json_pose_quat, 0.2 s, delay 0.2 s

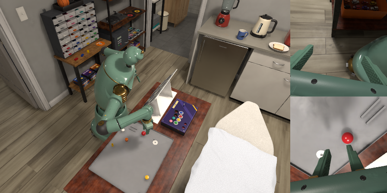R 380 -438 812, 0 -1 -100, -52 86 -1, 36. L 209 352 558, 49 -42 -77, -65 -76 0, 110. Base. Camera 403 -1207 1930, -4 71 -71, 100 8 3
{"right": {"position": [0.380, -0.438, 0.812], "rotation": [0.001, -0.269, 0.963, -0.004], "gripper": 0.036}, "left": {"position": [0.209, 0.352, 0.558], "rotation": [0.117, 0.881, -0.327, 0.320], "gripper": 0.110}, "base": [0.000, 0.000, 0.000]}

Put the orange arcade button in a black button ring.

{"right": {"position": [0.295, -0.470, 0.795], "rotation": [-0.002, -0.273, 0.962, -0.003]}}
